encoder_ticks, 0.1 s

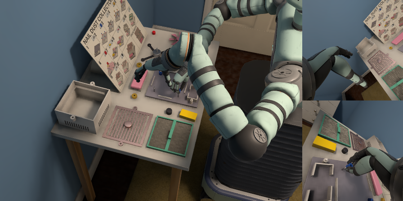R joints 60 31 -67 108 58 -71 55, 424 56 60, 0 4 -100, 59 81 3, 7, tips 13 30 104, 20 49 105, 5 51 105. L joints 76 95 -38 120 116 -98 78, 468 310 377, 0 0 -100, -100 0 0, 81, tips 13 10 103, 18 -89 104, 3 -90 105. Torso joints 222. Base. Camera 287 992 1166, 17 -60 -78, -96 -28 1
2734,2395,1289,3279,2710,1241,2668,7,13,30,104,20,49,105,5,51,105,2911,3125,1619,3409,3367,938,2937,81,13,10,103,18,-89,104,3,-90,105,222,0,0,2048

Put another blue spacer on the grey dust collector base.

2723,2397,1289,3280,2694,1257,2662,0,14,40,101,19,44,104,5,46,103,2911,3125,1619,3409,3367,938,2936,81,13,10,103,18,-89,104,3,-90,105,222,0,0,2048
